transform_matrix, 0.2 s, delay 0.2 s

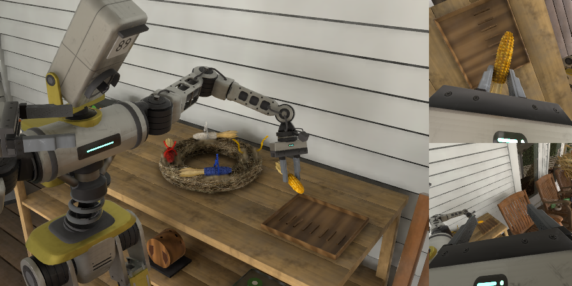R 337 -192 581, 48 87 -7, 87 -48 -4, 110. L 269 590 141, 33 -20 -92, -52 -85 0, 31. Base. Camera 986 -526 864, -63 66 -42, 73 69 0
right matrix: 0.070 0.874 0.481 0.337 0.041 -0.484 0.874 -0.192 0.997 -0.042 -0.069 0.581; gripper: 0.110
left matrix: 0.787 -0.521 0.332 0.269 -0.480 -0.854 -0.201 0.590 0.388 -0.001 -0.922 0.141; gripper: 0.031
base: 0.000 0.000 0.000

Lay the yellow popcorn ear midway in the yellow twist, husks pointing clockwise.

right matrix: 0.070 0.874 0.481 0.337 0.040 -0.484 0.874 -0.192 0.997 -0.042 -0.069 0.581
left matrix: 0.895 -0.236 0.378 0.257 -0.218 -0.972 -0.091 0.599 0.388 -0.001 -0.922 0.154; gripper: 0.020
